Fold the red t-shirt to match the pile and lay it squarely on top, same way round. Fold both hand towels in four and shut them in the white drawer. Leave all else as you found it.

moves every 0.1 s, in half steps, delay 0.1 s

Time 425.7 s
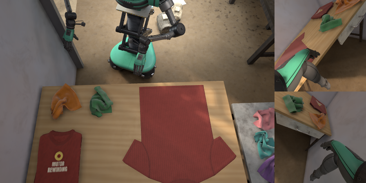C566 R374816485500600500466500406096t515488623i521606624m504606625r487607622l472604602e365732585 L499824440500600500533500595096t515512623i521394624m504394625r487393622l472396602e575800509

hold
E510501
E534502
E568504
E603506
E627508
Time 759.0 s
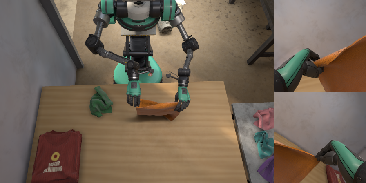C566 R497769342501583445502445417000t514545625i523548625m505551628r487547621l472549609e432760443 L558787343475581447482550585001t516460623i521443625m504443624r487447622l472445609e592790465

R503538456 L503540458496498500500
R503540456496500500500 L503540458496498500500
R503540458 L501540458496500500500
R503542460496500500500 L501542458494500500500
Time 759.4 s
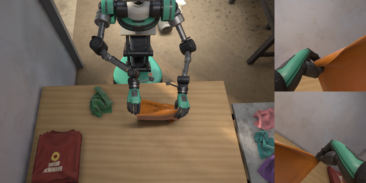C566 R497778333501582443502443418000t514545625i523548625m505551628r487547621l472549609e439762442 L558795335475580445481552583001t516460623i521443625m504443624r487447622l472445609e586790461

R503540460 L503542460494498500500
R503544466494500500500 L503546468494496500500
R500548478492500500500 L500546478492496500500
R500554498490500500500e498526504 L500548494490496500500
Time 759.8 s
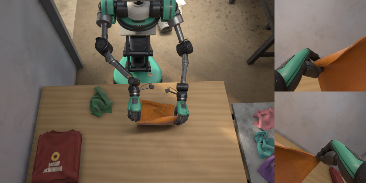C566 R498787326501581441502441419000t514545625i523548625m505551628r487547621l472549609e446765442 L559804327476578442480555581001t516460623i521443625m504443624r487447622l472445609e580790458

R498552516488500498500e476532505 L500546510488496500500
R497548534488500498500e460538507 L500540520488496500500
R497544542490500500500 L501530524490496500500
R499540548492500500500 L501526524492496500500
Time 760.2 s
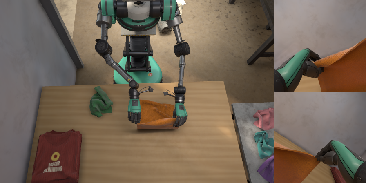C566 R498796329502576435502435424000t514545625i523548625m505551628r487547621l472549609e439772444 L558813329477573435479561576001t516459623i521443625m504443624r487447622l472445609e578797463

R499540548492500500500 L501524526492498500500
R499538548494500500500 L499524526494498500500
R499538548494500500500 L499524526494498500500
R499536548e472524513 L499524524494498500500
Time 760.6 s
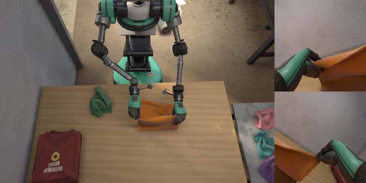C566 R498804339502573432502432427000t514545625i523548625m505551628r487547621l472549609e432780447 L559818334479570432477564573001t516459623i521443625m504443624r487447622l472445609e577805468

R499536546496500500500e474522513 L499524524494498500500
R497530538496500500500e480518512 L500518520
R499524528 L500514516498498500500
R500510514
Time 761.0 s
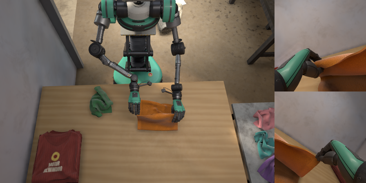C566 R497811347502571429502429429000t514545625i523548625m505551628r487547621l472549609e428783450 L558822338479568429477567571001t516459623i521443625m504443624r487447622l472445609e575809473

R500504506
hold
hold
hold
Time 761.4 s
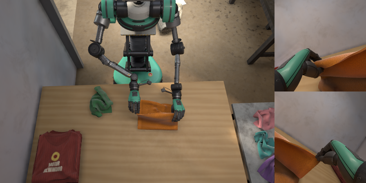C566 R497812348502571429502429429000t514545625i523548625m505551628r487547621l472549609e427784450 L558823338480568429477567570001t516459623i521443625m504443624r487447622l472445609e574810473

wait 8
L500500502
hold
hold
hold
hold
hold
hold
R500486502 L500488504
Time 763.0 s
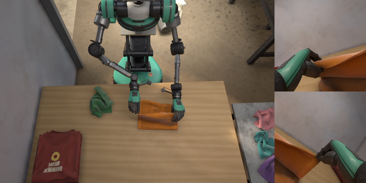C566 R497812348502571429502429429000t514545625i523548625m505551628r487547621l472549609e428784450 L558823339480568429477567571001t516459623i521443625m504443624r487447622l472445609e574810473

R500472504 L500478510
R500452508502502500500 L500462520502502500500
R500442512 L499454528
R500432514504500500500e484470492 L499446532502502500500
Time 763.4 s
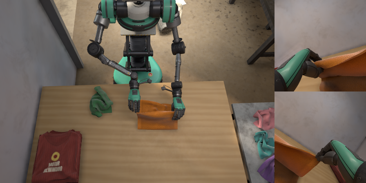C566 R497804349501571430501430429000t514545625i523548625m505551628r487547621l472549609e426781449 L559816342479568430477566571001t516459623i521443625m504443624r487447622l472445609e578810476

R500434518e484468492 L497448532502502500500
R498434518504500500500 L497446534504502500500
R498436520 L497444534
R500436522504500500500 L497446536504502500500e534490513
